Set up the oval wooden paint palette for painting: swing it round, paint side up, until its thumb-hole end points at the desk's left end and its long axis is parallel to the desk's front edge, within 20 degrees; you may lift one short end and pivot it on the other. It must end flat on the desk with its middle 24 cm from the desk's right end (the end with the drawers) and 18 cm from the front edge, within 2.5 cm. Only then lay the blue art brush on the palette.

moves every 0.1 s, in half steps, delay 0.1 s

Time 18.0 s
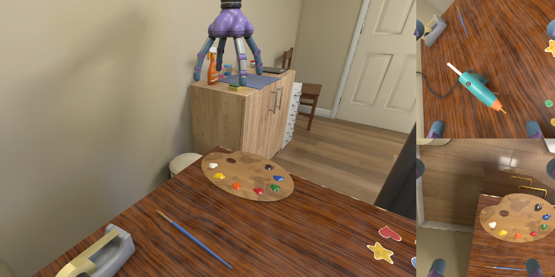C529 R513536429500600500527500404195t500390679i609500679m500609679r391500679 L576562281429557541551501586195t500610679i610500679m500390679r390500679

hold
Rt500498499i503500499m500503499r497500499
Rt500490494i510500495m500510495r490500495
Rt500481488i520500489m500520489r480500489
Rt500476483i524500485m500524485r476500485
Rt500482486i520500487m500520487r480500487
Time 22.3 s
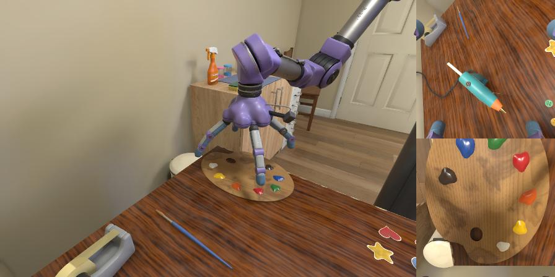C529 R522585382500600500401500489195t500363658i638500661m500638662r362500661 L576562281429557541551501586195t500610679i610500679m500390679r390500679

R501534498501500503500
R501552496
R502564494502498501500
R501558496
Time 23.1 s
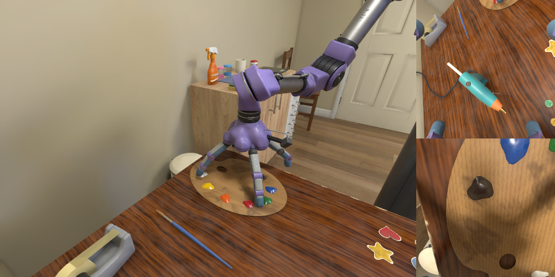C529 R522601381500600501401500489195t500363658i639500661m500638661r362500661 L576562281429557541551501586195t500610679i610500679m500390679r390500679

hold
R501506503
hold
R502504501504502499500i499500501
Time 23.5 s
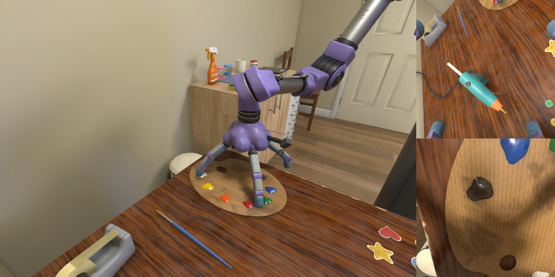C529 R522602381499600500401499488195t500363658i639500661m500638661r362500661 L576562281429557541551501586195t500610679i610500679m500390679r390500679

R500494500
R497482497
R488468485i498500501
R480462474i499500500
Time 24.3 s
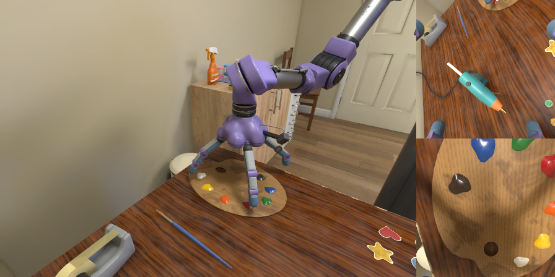C529 R516594374500600501400500490195t500363658i637500662m500638661r362500661 L576562281429557541551501586195t500610679i610500679m500390679r390500679

R488532485
R496532494
R499526497
R500516500
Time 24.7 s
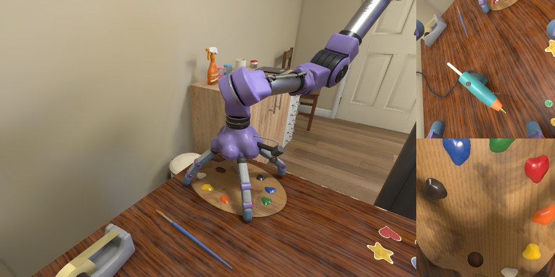C529 R513601370500600501400500490195t500363658i637500662m500638661r362500661 L576562281429557541551501586195t500610679i610500679m500390679r390500679

R500508500
hold
hold
R501504503
R502504501501500498500i502501499
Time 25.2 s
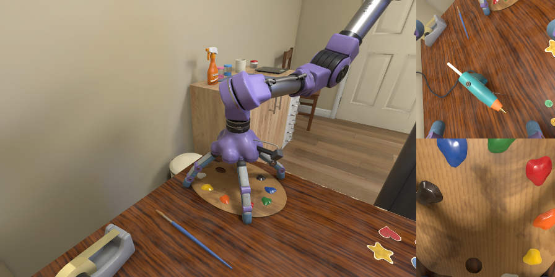C529 R513602370499600500400499490195t500363658i637500662m500638661r361500661 L576562281429557541551501586195t500610679i610500679m500390679r390500679

R503504497501494498500
R505504491500486500500
R509504482500474500500
R513504475501462498500i500499500
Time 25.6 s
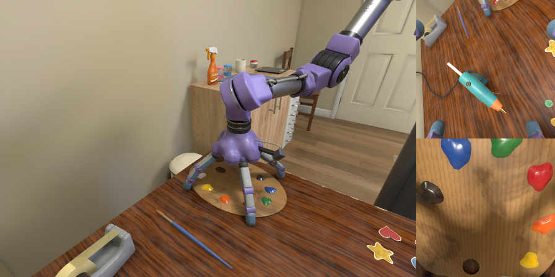C529 R514602368499600500401499483195t500363658i640501661m500638661r361500661 L576562281429557541551501586195t500610679i610500679m500390679r390500679

R516502467501450498500
R519504464500440500500i499499501r502501501
R519504464500434500500
R517502466501432498500i498499501
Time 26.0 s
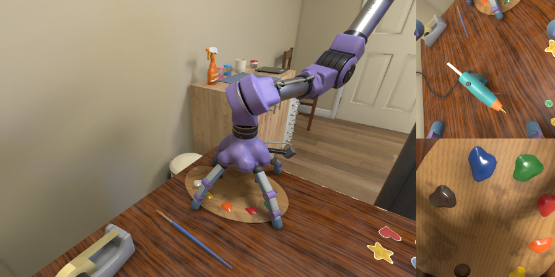C529 R517602361499600500415499447195t500363658i640500660m500638661r361499661 L576562281429557541551501586195t500610679i610500679m500390679r390500679

R515504469501432498500
R514504473501432498500
R512504479500430500500i498499501m501499500
R510504483500430500500
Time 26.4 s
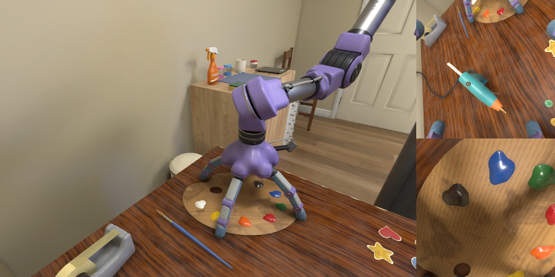C529 R519602355500600500451500413195t500363658i639500661m500639661r362499662 L576562281429557541551501586195t500610679i610500679m500390679r390500679

R509504486500432500500r500502500
R507504487500432500500
R505504491502432501500
R504504495502430501500m500502499
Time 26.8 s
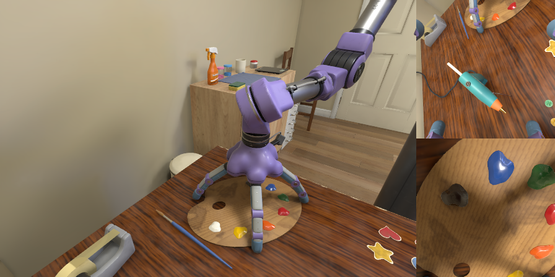C529 R521602352500600499500499400195t500363658i638500662m501637662r362500661 L576562281429557541551501586195t500610679i610500679m500390679r390500679

R503504497502430501500
R503506499502432501500r501501501
R503504499502432501500
R502504501500432500500
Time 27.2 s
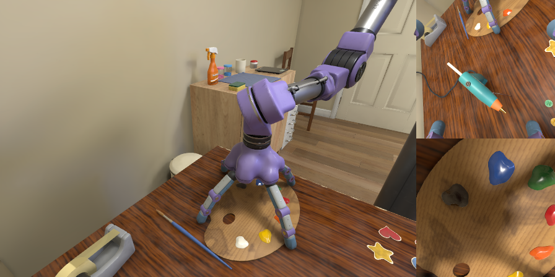C529 R521602351500600500548500412195t500363658i638500662m500639661r361501661 L576562281429557541551501586195t500610679i610500679m500390679r390500679

R501504503500432500500r503500501
R501504503500432500500i500499500
R501504503499430502500
R501506503500430500500r501501500
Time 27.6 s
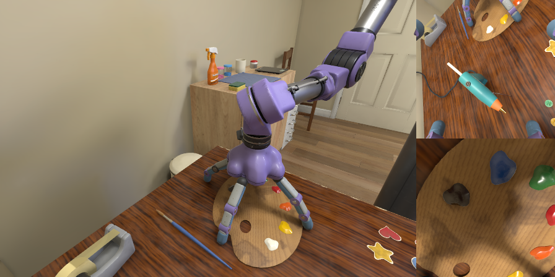C529 R521602351500600500585500447195t500363658i639500661m500639661r363500662 L576562281429557541551501586195t500610679i610500679m500390679r390500679

R501504503502432501500r500501500
R502504501502432501500
R504506501500432500500
R501504503500432500500i498500501m500499500
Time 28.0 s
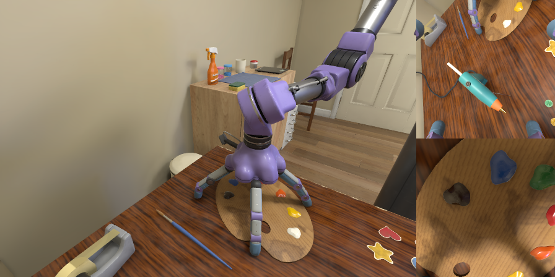C529 R521602351500600500600500495195t500363658i639500661m500639661r362500662 L576562281429557541551501586195t500610679i610500679m500390679r390500679

R501504503502440501500
R499504502500450500500i498499501
R501506503500462500500
R501506503500476500500
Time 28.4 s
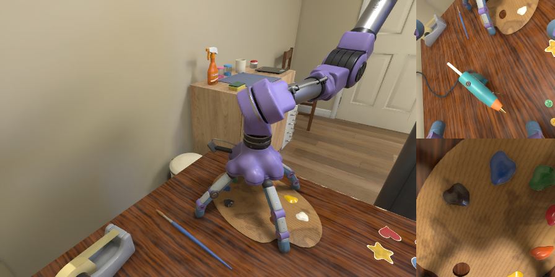C529 R521602351500600500595500532195t500363658i638500661m500637662r362500662 L576562281429557541551501586195t500610679i610500679m500390679r390500679

R502504501500488500500m500501499
hold
Ri498499501m500502499
R501504503499498502500
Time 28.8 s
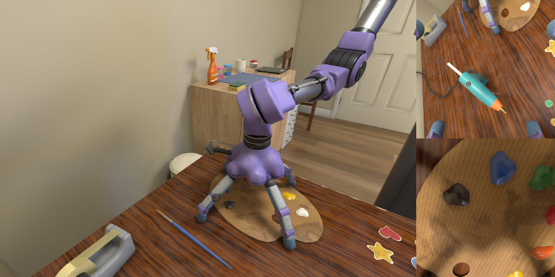C529 R521602351501600500591499541195t500363658i638500661m500637662r362500661 L576562281429557541551501586195t500610679i610500679m500390679r390500679

hold
hold
R497506501500496500500
R492506499500494500500
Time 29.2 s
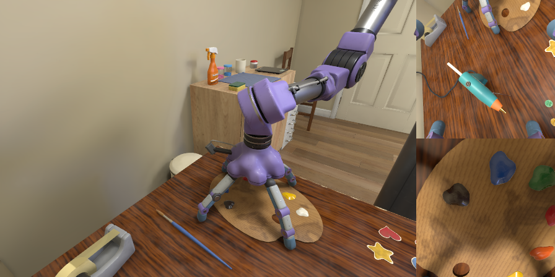C529 R521602351500600500591500542195t500363658i638500662m500639661r362500661 L576562281429557541551501586195t500610679i610500679m500390679r390500679

R485504499500490500500r501501501
R479504499500486500500m500499501
R475504499500486500500
R477504500500486500500m500498501
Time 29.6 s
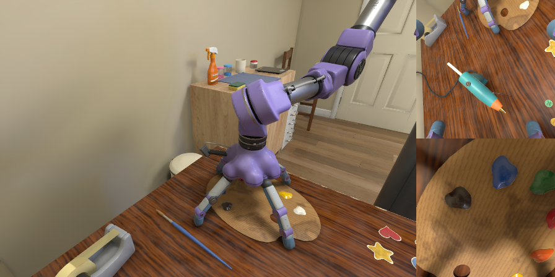C529 R518602350500600500588500548195t500363658i638500662m500640661r360501661 L576562281429557541551501586195t500610679i610500679m500390679r390500679

R481504500500488500500i500498500
R487504500r504499502
R493504502497496501500m500498501
R497504503r504499502
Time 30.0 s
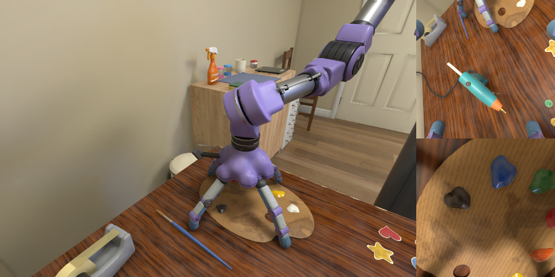C529 R515602350500600501585499553195t500363658i638499662m500639661r360501661 L576562281429557541551501586195t500610679i610500679m500390679r390500679

Rr503500502
hold
R499502502i499500501
R499490502
R496472499499500502500
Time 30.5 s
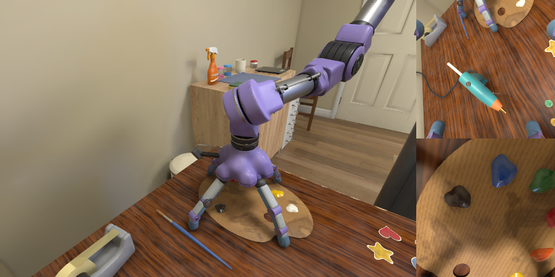C529 R514602350500600500584500554195t500363658i638499662m500638662r362500661 L576562281429557541551501586195t500610679i610500679m500390679r390500679

R489450494496500505500i500501500
R485438488495500507500m500501499r499500499
R485448488495500507500
R487464489496500505500r498500498
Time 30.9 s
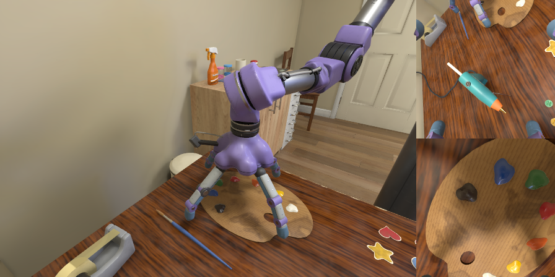C529 R512593349497600498584504554195t500363658i638500662m500637662r364500663 L576562281429557541551501586195t500610679i610500679m500390679r390500679

R491482495
Rm500502499r498500499
Rr498500499
R500500500
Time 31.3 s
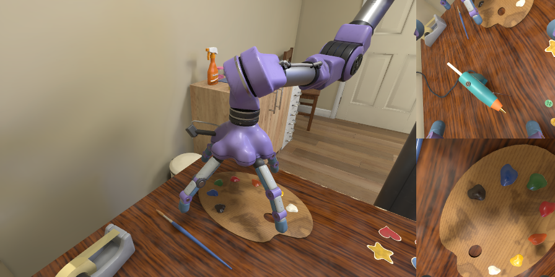C529 R510588347495600496584507554195t500363658i638500662m500637662r363500662 L576562281429557541551501586195t500610679i610500679m500390679r390500679

Rt500500501i502500499m500492506r498500499
Rt500515511i502500498m500488508r498500499
Rt500522515m500485509
Rt500523514i501500499m500484508
Rt500524512m500484508
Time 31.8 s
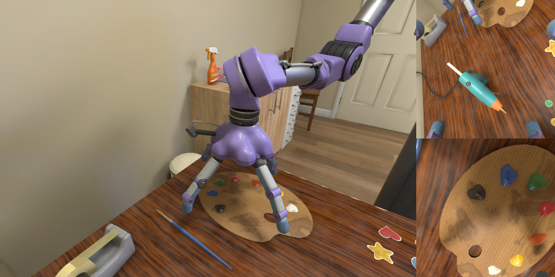C529 R510588347495600496584507554195t500375668i638500661m500628669r360500661 L576562281429557541551501586195t500610679i610500679m500390679r390500679

Rt500525511m500484507
Rt500525509m500484506
Rt500526507m500483505
Rt500529504m500483505
